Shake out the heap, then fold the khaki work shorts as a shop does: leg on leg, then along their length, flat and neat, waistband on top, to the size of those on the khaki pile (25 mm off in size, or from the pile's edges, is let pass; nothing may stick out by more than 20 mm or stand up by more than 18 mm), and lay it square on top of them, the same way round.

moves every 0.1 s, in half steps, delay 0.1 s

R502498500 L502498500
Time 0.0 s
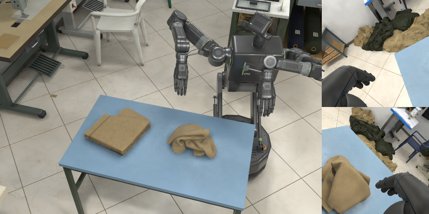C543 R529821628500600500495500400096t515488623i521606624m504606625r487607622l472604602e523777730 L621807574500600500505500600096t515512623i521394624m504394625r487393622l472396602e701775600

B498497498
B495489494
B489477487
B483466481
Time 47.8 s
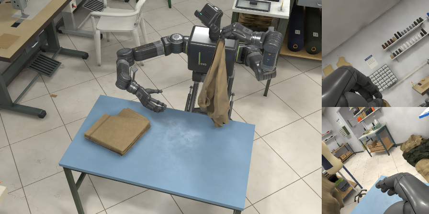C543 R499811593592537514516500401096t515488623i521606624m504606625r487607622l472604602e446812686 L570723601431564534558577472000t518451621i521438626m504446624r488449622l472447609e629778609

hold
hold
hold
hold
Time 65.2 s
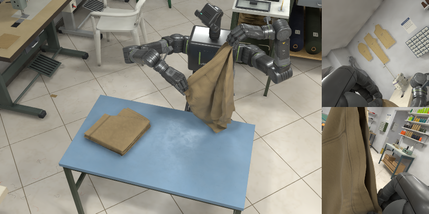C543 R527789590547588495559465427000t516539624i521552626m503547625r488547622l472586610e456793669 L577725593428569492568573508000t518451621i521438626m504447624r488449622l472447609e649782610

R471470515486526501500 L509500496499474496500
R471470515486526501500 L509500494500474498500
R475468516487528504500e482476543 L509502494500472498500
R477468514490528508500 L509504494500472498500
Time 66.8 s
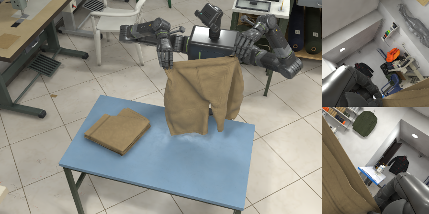C543 R508762599506584446505445416000t516539624i522552626m503547625r488547622l472586610e451775691 L583735584456574450547567557000t518451621i521438626m504446625r488449622l472447609e663779616

R491462517493522507500 L505520495502478498500
R493462515493522507500 L505518497502480498500
R495464513493520507500 L505516497500480498500
R495466513495518505500 L505516497500482498500
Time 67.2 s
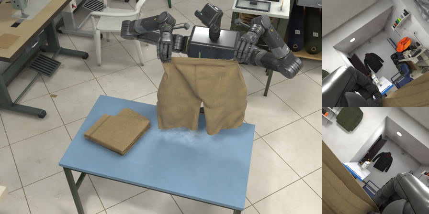C543 R506755602494581441495441419000t516539624i522552626m503547625r488547622l472586610e454769692 L584740582465575445539566564000t518451621i521438626m504446625r488449622l472447609e663778617

R495468513495516505500 L505516497500482498500
R495470513495516505500 L505514497500484498500
R496472511495514505500 L504512499500484498500
R496476511495514503500 L507512497502486498500
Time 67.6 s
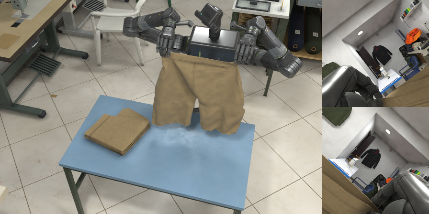C543 R505749604484578440488438423000t516539624i522552626m503547625r488547622l472587610e458764691 L585744581472576441532565569000t518451621i521438626m504446625r488449622l472447609e662778616

R495484507
hold
hold
R497496504
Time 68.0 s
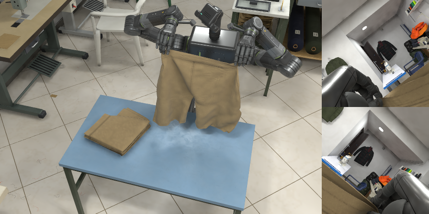C543 R504746605479577439485436425000t516539624i522552626m503547625r488547622l472587610e459762691 L585745581476576440528565571000t518451621i521438626m504446625r488449622l472447609e661777616

hold
hold
hold
hold
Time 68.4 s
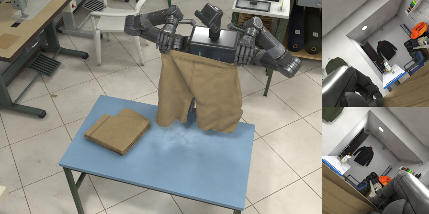C543 R505746605479577439485436425000t516539624i522552626m503547625r488547622l472587610e460761691 L585745581476576440528565571000t518451621i521438626m504446625r488449622l472447609e661777616

hold
hold
hold
hold
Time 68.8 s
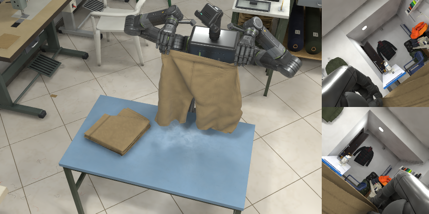C543 R505746605479577439485436425000t516539624i522552626m503547625r488547622l472587610e460761691 L585745581476576440528565571000t518451621i521438626m504446625r488449622l472447609e661777616

hold
hold
hold
hold
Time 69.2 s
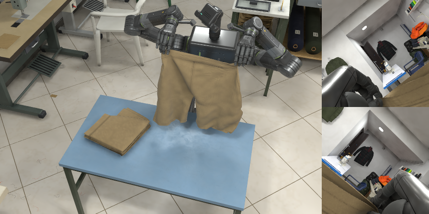C543 R505746605479577439485436425000t516539624i522552626m503547625r488547622l472587610e460761691 L585745581476576440528565571000t518451621i521438626m504446625r488449622l472447609e661777616

hold
hold
hold
hold
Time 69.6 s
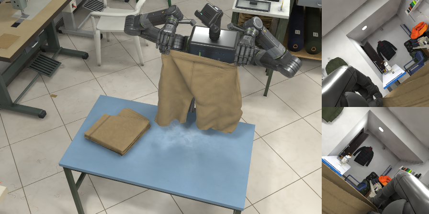C543 R505746605479577439485436425000t516539624i522552626m503547625r488547622l472587610e460761691 L585745581476576440528565571000t518451621i521438626m504446625r488449622l472447609e661777616

hold
hold
hold
hold
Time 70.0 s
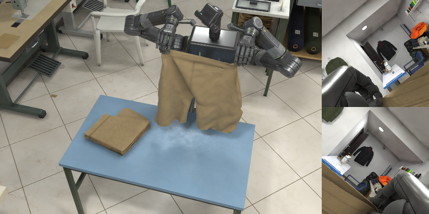C543 R505746605479577439485436425000t516539624i522552626m503547625r488547622l472587610e460761691 L585745581476576440528565571000t518451621i521438626m504446625r488449622l472447609e661777616

hold
hold
hold
hold
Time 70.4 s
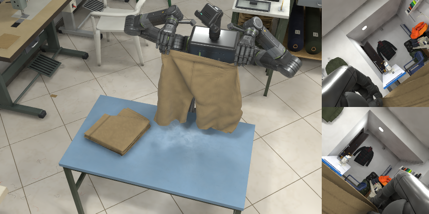C543 R505746605479577439485436425000t516539624i522552626m503547625r488547622l472587610e460761691 L585745581476576440528565571000t518451621i521438626m504446625r488449622l472447609e661777616

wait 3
R502448490496500501500 L508452489496498499500
R506402479491500502500e539460485 L512406478494498499500
R504380476e550450483 L511384474
R498394479e546458484 L504396476
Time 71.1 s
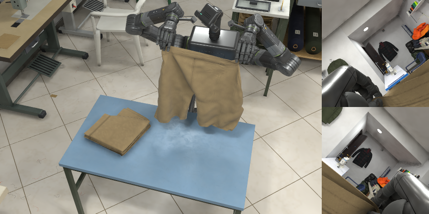C543 R505737602478575437485434426000t516539624i522552626m503547625r488547622l472587610e463758689 L586737579476575439528566570000t518451621i521438626m504446625r488449622l472447609e659773617

R494434489 L501434486498498500500
R492488488 L498488487
R480604456498500500500 L490604453e538576473
R471700417 L483700415e561636457
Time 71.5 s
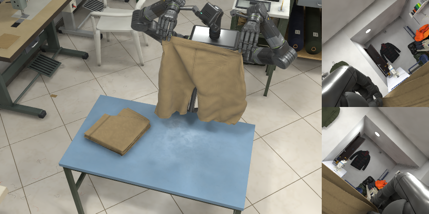C543 R505724599478574437485433427000t516539624i522552626m503547625r488547622l472587610e470752686 L586724575477575438527566570000t518451621i521438626m504446625r488449622l472447609e653766619

R476682424 L484684424e551620467
R489574470 L496576467e522546492
R508408544 L517406540e483444515
R522292598 L529290593e450372539
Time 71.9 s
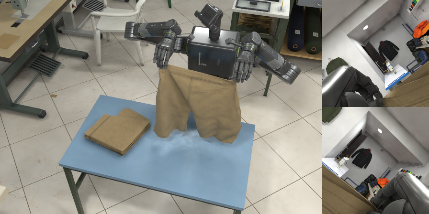C543 R501753585478574437485433427000t516539624i522552626m503547625r488547622l472587610e460765683 L582754562477575438527566570000t518451621i521438626m504446624r488449622l472447609e661784613

R521306592 L526306590
R510412545 L514412543
R485576463e471536491 L493574460
R468696402e433588477 L478698402
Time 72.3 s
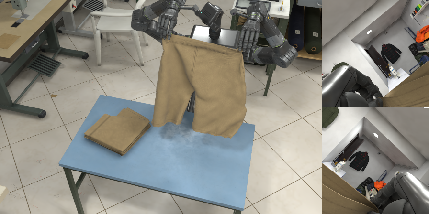C543 R506722602478573436485432428000t516539624i522552626m503547625r488547622l472587610e470752687 L586723578476574437527567569000t518451621i521438626m504447624r488449622l472447609e653765620

R470696411e439586480 L481698409
R487600459 L494600458
R505436536 L514434533
R521306594e553420522 L528302591
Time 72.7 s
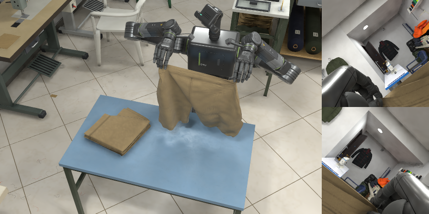C543 R501754585478574437485433427000t516539624i522552626m503547625r488547622l472587610e460765683 L582754561477575438527566570000t518451621i521438626m504447624r488449622l472447609e661784613

R523294596e565412524 L527292593
R512388555 L517390552
R488540475 L497542473
R470670409e442578475 L479672406e546612460
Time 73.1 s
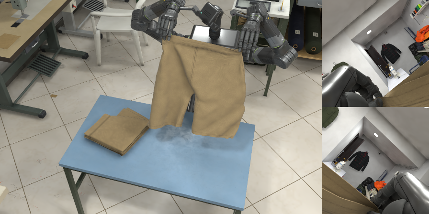C543 R506722602478573436485432428000t516539624i522552626m503547625r488547622l472587610e470752687 L586723578476574437527567569000t518451621i521438626m504447624r488449622l472447609e653765619

R469690405e439586476 L479690405e552620463
R483608450e467548490 L491608449
R496508499 L502508498
R502460521 L509460518
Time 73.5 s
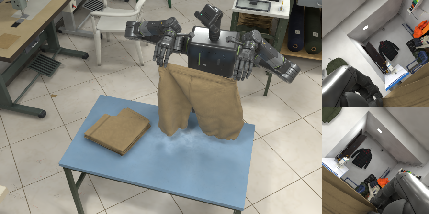C543 R501751585478574437485433427000t516539624i522552626m503547625r488547622l472587610e461764683 L582752561477575438527566570000t518451621i521438626m504447624r488449622l472447609e660783613

R499460514 L506460511
L503480496
hold
hold
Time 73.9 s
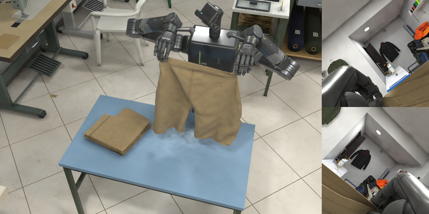C543 R502745588478574436485433428000t516539624i522552626m503547625r488547622l472587610e463762683 L583745564476574437527567569000t518451621i521438626m504447624r488449622l472447609e658780614

hold
hold
hold
hold
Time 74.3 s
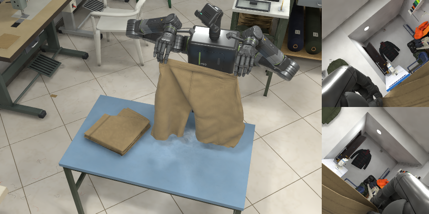C543 R502746587478574436485433427000t516539624i522552626m503547625r488547622l472587610e463762683 L582746563477575438527567569000t518451621i521438626m504447624r488449622l472447609e658780614

R496498501
hold
hold
hold
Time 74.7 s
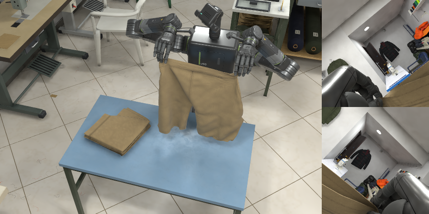C543 R502745587478574436485433427000t516539624i522552626m503547625r488547622l472587610e463762683 L582746563476574438527567569000t518451621i521438626m504447624r488449622l472447609e658780614

hold
hold
hold
hold
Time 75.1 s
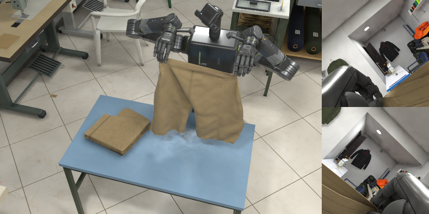C543 R502745587478574436485433427000t516539624i522552626m503547625r488547622l472587610e463762683 L582746563476574438527567569000t518451621i521438626m504447624r488449622l472447609e658780614

hold
hold
hold
hold
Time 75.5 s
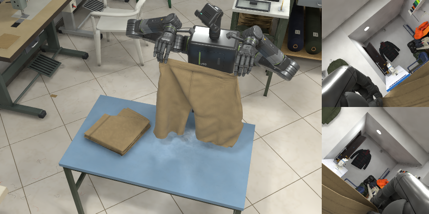C543 R502745587478574436485433427000t516539624i522552626m503547625r488547622l472587610e463762683 L582746563476574438527567569000t518451621i521438626m504447624r488449622l472447609e658780614

hold
hold
hold
hold
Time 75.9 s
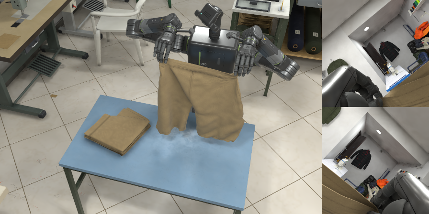C543 R502745587478574436485433427000t516539624i522552626m503547625r488547622l472587610e463762683 L582746563476574438527567569000t518451621i521438626m504447624r488449622l472447609e658780614

hold
hold
hold
hold
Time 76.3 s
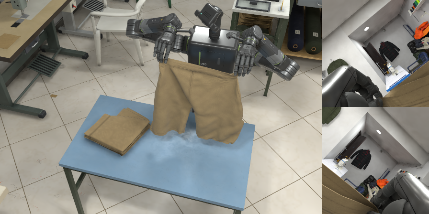C543 R502745587478574436485433427000t516539624i522552626m503547625r488547622l472587610e463762683 L582746563476574438527567569000t518451621i521438626m504447624r488449622l472447609e658780614

hold
hold
hold
hold
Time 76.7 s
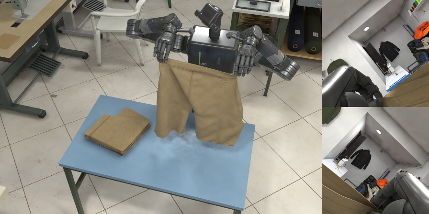C543 R502745587478574436485433427000t516539624i522552626m503547625r488547622l472587610e463762683 L582746563476574438527567569000t518451621i521438626m504447624r488449622l472447609e658780614

hold
hold
hold
hold
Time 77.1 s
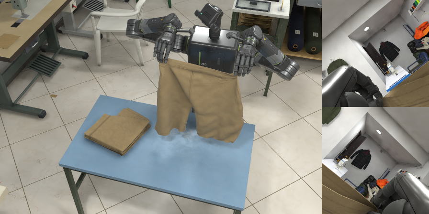C543 R502745587478574436485433427000t516539624i522552626m503547625r488547622l472587610e463762683 L582746563476574438527567569000t518451621i521438626m504447624r488449622l472447609e658780614

hold
hold
hold
hold
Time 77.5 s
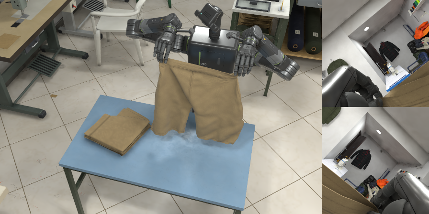C543 R502745587478574436485433427000t516539624i522552626m503547625r488547622l472587610e463762683 L582746563476574438527567569000t518451621i521438626m504447624r488449622l472447609e658780614

hold
hold
hold
hold
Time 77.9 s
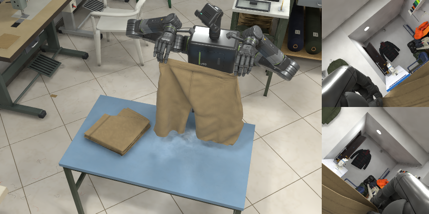C543 R502745587478574436485433427000t516539624i522552626m503547625r488547622l472587610e463762683 L582746563476574438527567569000t518451621i521438626m504447624r488449622l472447609e658780614

B506500500
B518500500
B530500500
B535500500
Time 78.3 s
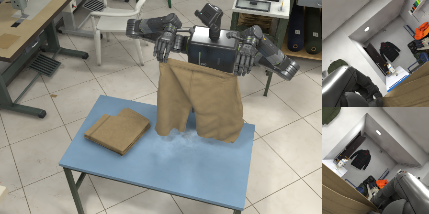C543 R502744586478573436486432428000t516539624i522552626m503547625r488547622l472587610e462762680 L582745562476574437527567569000t518451621i521438626m504447624r488449622l472447609e657780611

B530500500
B518500500
hold
hold
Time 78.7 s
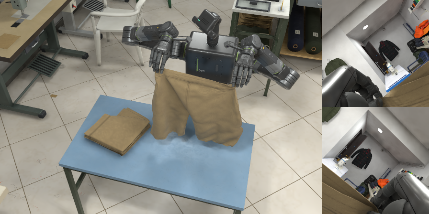C543 R497747570478574437485434427000t516539624i522552626m503547625r488547622l472587610e459762668 L577747546477575438527566570000t518451621i521438626m504447624r488449622l472447609e654780599

hold
hold
hold
hold
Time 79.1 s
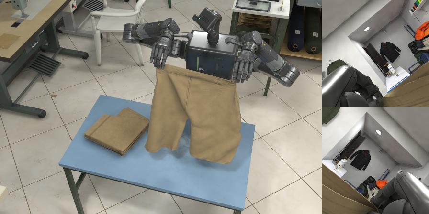C543 R498745575478573436485432428000t516539624i522552626m503547625r488547622l472587610e459762669 L579745551476574437527567569000t518451621i521438626m504447624r488449622l472447609e654780600

hold
hold
hold
hold
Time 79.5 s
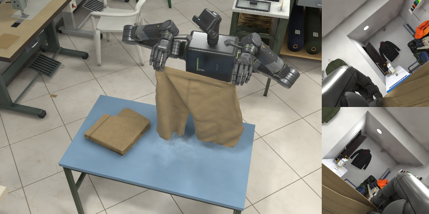C543 R498745573478574436485433427000t516539624i522552626m503547625r488547622l472587610e459762668 L578746549477575438527567569000t518451621i521438626m504447624r488449622l472447609e654780599

R500498500 L500498500
hold
hold
hold
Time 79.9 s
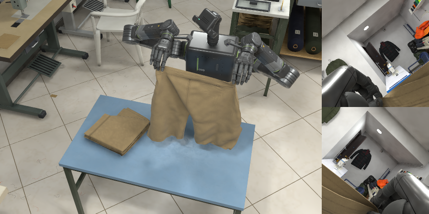C543 R498745573478574436485433427000t516539624i522552626m503547625r488547622l472587610e459762668 L578746549477575438527567570000t518451621i521438626m504447624r488449622l472447609e654780599

hold
hold
hold
hold
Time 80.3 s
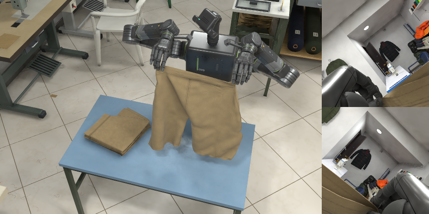C543 R498745573478574436485433427000t516539624i522552626m503547625r488547622l472587610e459762668 L578746549477575438527567569000t518451621i521438626m504447624r488449622l472447609e654780599

hold
hold
hold
hold
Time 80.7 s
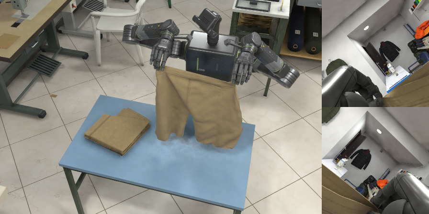C543 R498745573478574436485433427000t516539624i522552626m503547625r488547622l472587610e459762668 L578746549477575438527567569000t518451621i521438626m504447624r488449622l472447609e654780599

hold
hold
hold
hold
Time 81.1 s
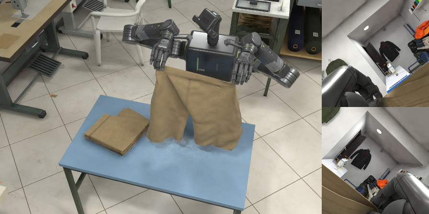C543 R498745573478574436485433427000t516539624i522552626m503547625r488547622l472587610e459762668 L578746549477575438527567569000t518451621i521438626m504447624r488449622l472447609e654780599

hold
hold
hold
hold
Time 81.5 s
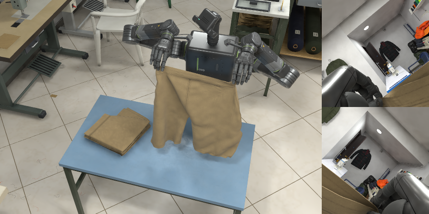C543 R498745573478574436485433427000t516539624i522552626m503547625r488547622l472587610e459762668 L578746549477575438527567569000t518451621i521438626m504447624r488449622l472447609e654780599

hold
hold
hold
hold
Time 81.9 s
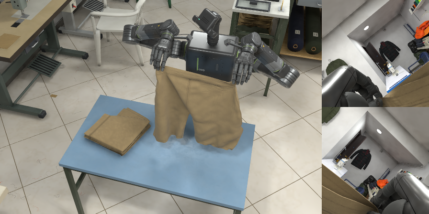C543 R498745573478574436485433427000t516539624i522552626m503547625r488547622l472587610e459762668 L578746549477575438527567569000t518451621i521438626m504447624r488449622l472447609e654780599

hold
hold
hold
hold
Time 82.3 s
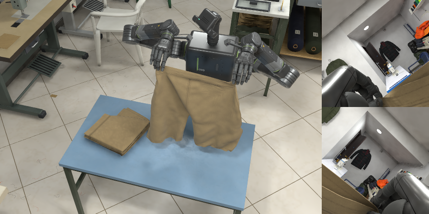C543 R498745573478574436485433427000t516539624i522552626m503547625r488547622l472587610e459762668 L578746549477575438527567569000t518451621i521438626m504447624r488449622l472447609e654780599

hold
hold
hold
hold
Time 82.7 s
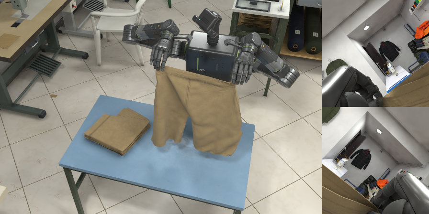C543 R498745573478574436485433427000t516539624i522552626m503547625r488547622l472587610e459762668 L578746549477575438527567569000t518451621i521438626m504447624r488449622l472447609e654780599

hold
hold
hold
hold
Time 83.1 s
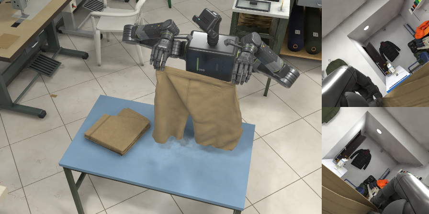C543 R498745573478574436485433427000t516539624i522552626m503547625r488547622l472587610e459762668 L578746549477575438527567569000t518451621i521438626m504447624r488449622l472447609e654780599

hold
hold
hold
hold
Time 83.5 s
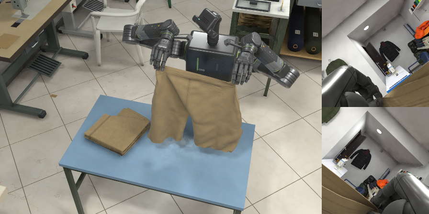C543 R498745573478574436485433427000t516539624i522552626m503547625r488547622l472587610e459762668 L578746549477575438527567569000t518451621i521438626m504447624r488449622l472447609e654780599

hold
hold
hold
hold
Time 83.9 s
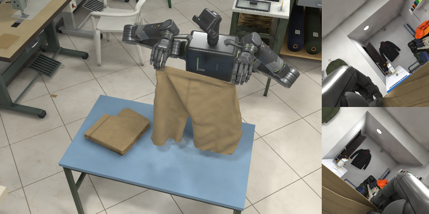C543 R498745573478574436485433427000t516539624i522552626m503547625r488547622l472587610e459762668 L578746549477575438527567569000t518451621i521438626m504447624r488449622l472447609e654780599

hold
R494500487498500502500 L499498486498500502500
R488500469496500501500 L492498468496500501500
R484502454496500501500 L489500453496500501500
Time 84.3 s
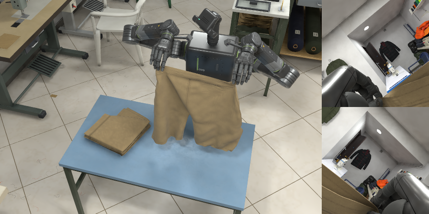C543 R498745572477573436485432428000t516539624i522552626m503547625r488547622l472587610e459762668 L578745548476574437527567569000t518451621i521438626m504447624r488449622l472447609e654780599

R483500448494498501500 L487500449494500501500
R483500448494498501500 L488500447493500503500
R482498446492500500500e511508474 L486500444493500503500
R481500441492500500500e511510474 L485500440491500502500
